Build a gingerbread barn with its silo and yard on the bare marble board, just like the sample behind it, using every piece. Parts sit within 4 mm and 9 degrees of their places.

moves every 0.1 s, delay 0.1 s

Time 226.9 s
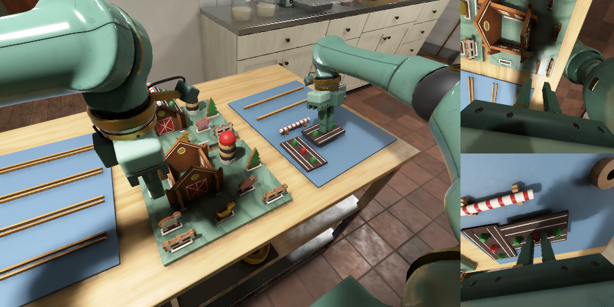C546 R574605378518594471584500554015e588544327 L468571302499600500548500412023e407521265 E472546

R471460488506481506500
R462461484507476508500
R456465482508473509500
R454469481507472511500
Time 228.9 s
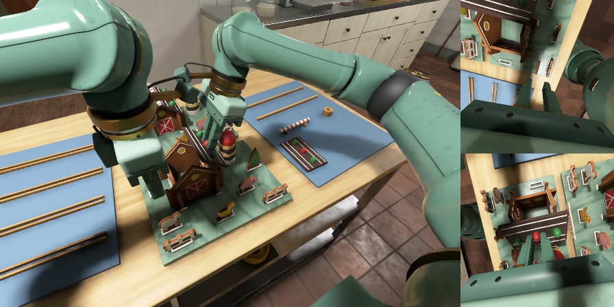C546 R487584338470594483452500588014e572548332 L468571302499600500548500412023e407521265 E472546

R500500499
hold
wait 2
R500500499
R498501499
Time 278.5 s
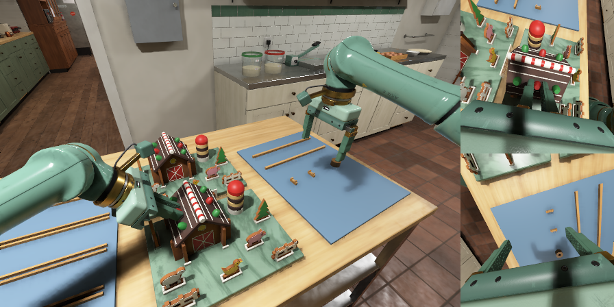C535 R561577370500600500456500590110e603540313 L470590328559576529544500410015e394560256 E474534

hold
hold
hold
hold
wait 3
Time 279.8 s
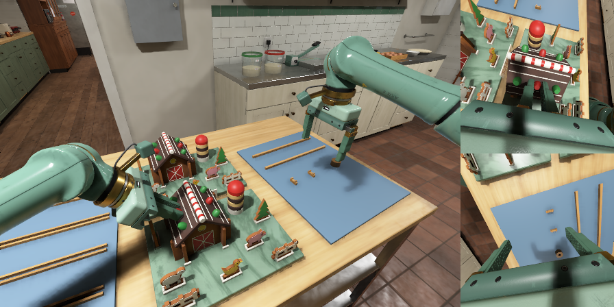C535 R561577370500600500456500590110e603540313 L470590328559576529544500410015e394560256 E474534

hold
hold
hold
hold
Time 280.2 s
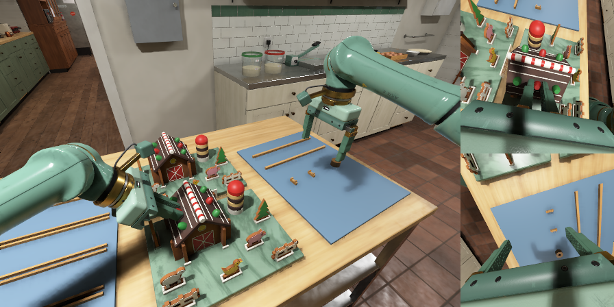C535 R561577370500600500456500590110e603540313 L470590328559576529544500410015e394560256 E474534

hold
hold
hold
hold
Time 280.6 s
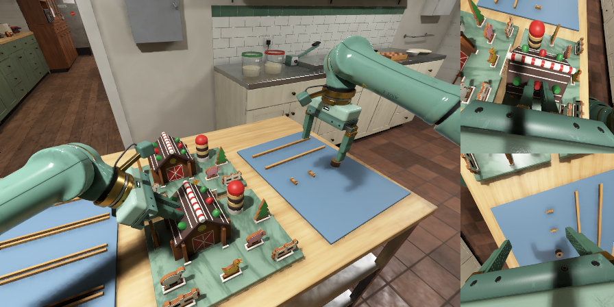C535 R561577370500600500456500590110e603540313 L470590328559576529544500410015e394560256 E474534

hold
hold
hold
hold
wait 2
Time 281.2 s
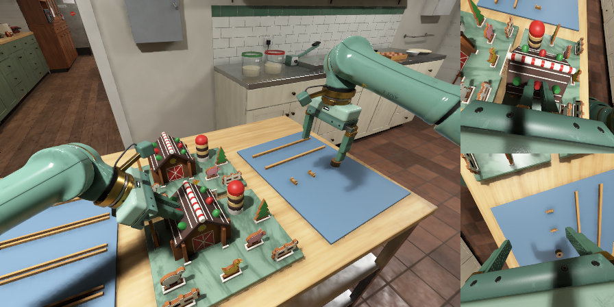C535 R561577370500600500456500590110e603540313 L470590328559576529544500410015e394560256 E474534

hold
hold
hold
hold
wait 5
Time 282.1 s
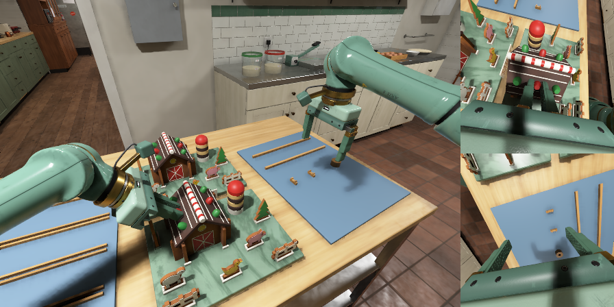C535 R561577370500600500456500590110e603540313 L470590328559576529544500410015e394560256 E474534

hold
hold
hold
hold
hold
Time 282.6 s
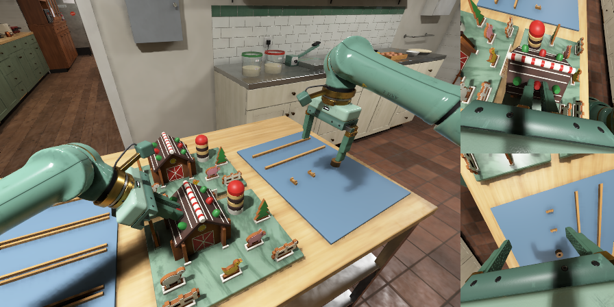C535 R561577370500600500456500590110e603540313 L470590328559576529544500410015e394560256 E474534

hold
hold
hold
hold
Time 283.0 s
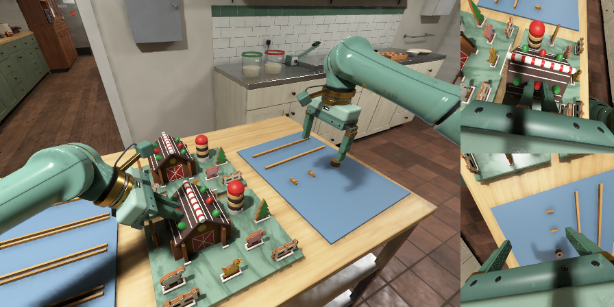C535 R561577370500600500456500590110e603540313 L470590328559576529544500410015e394560256 E474534

hold
hold
L500500499500500500511
hold
hold
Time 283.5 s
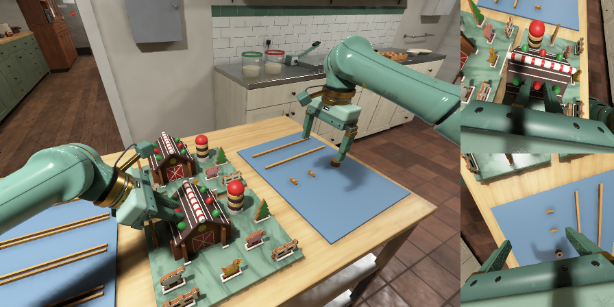C535 R561577370500600500456500590110e603540313 L470590328559576529544500410026e394560256 E474534

L500499500
L498496499
L494491496
L486484492500500501500
L478477488500500502500
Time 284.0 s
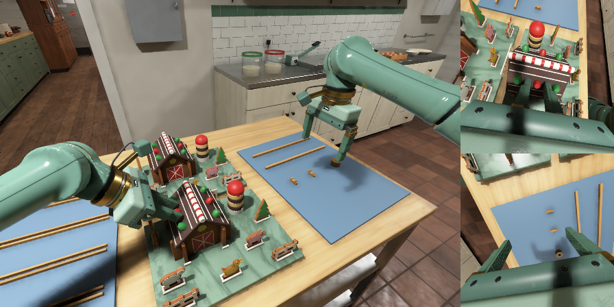C535 R561577370500600500456500590110e603540313 L468587327559576529544500410026e391557255 E474534

L470474482498500504500
L462477474496500508500
L458482467494501512540
L455488463492501514540
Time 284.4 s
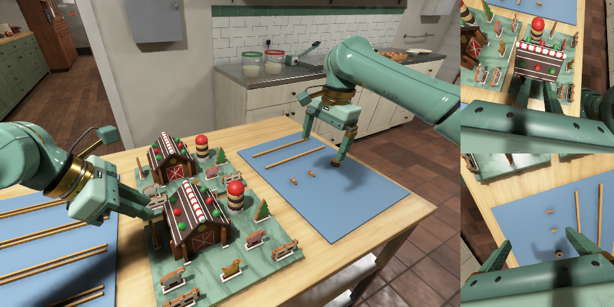C535 R561577370499600500456500590110e603540313 L456578320553580527544501410026e385550249 E474534

L453492461491500516540
L453496460490500518540
L454499460490500519523
L455500460490500519500
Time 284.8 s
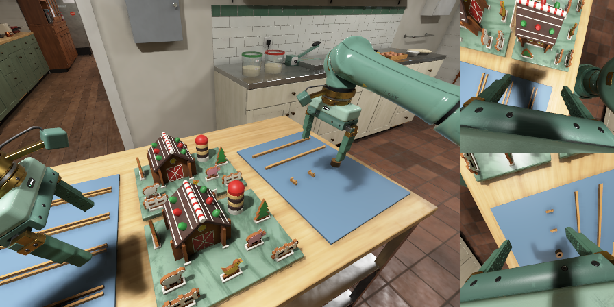C535 R561577370499600500456500590110e603540313 L437574304534593517544501410106e377539237 E474534

L458501462490501518500
L466502468491501516500
L473502475493500513500
L481502483495500509500
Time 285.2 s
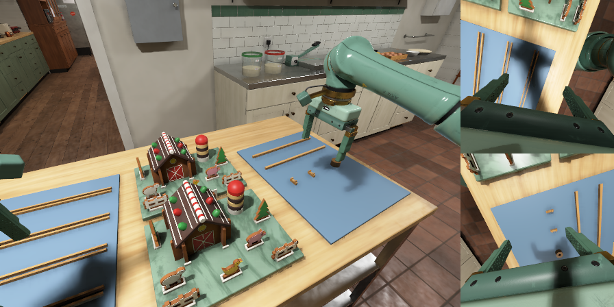C535 R561577370499600500456500590110e603540314 L420575288509599505543500410110e373531227 E474534

L489501489497500506500
L495500495
L499500499499500501500
hold
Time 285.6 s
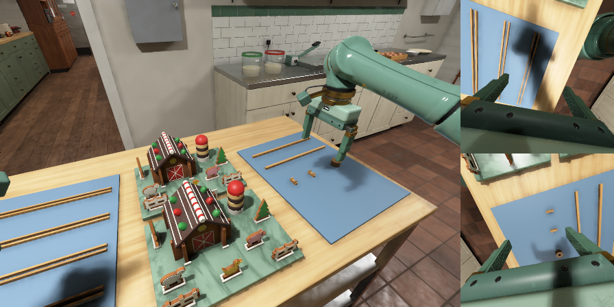C535 R561577370500600500456500590110e603540313 L414575283500600501544501410110e372529225 E474534

hold
L500499499
hold
hold
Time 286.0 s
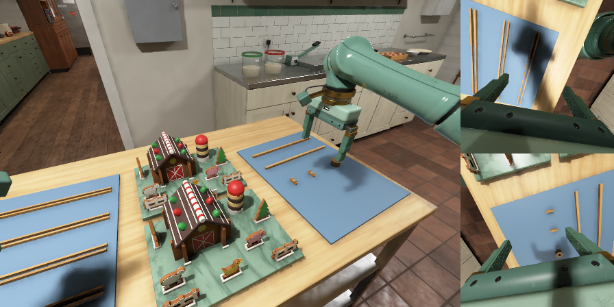C535 R561577370500600500456500590110e603540313 L414575283500600500544500410110e373529225 E474534

hold
hold
hold
hold
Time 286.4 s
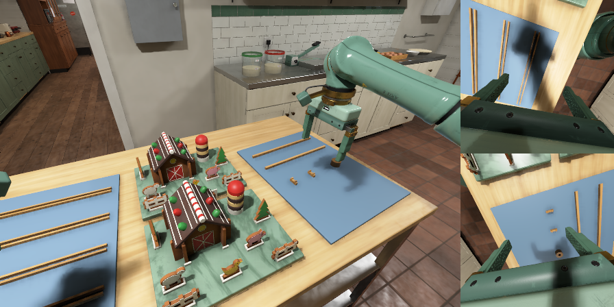C535 R561577370500600500456500590110e603540313 L414575283500600500544500410110e372529225 E474534

hold
hold
hold
hold
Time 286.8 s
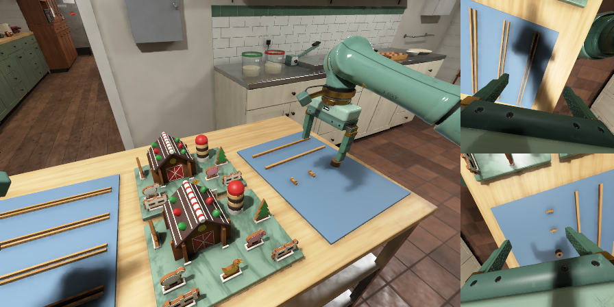C535 R561577370500600500456500590110e603540313 L414575283500600500544500410110e373529225 E474534

done
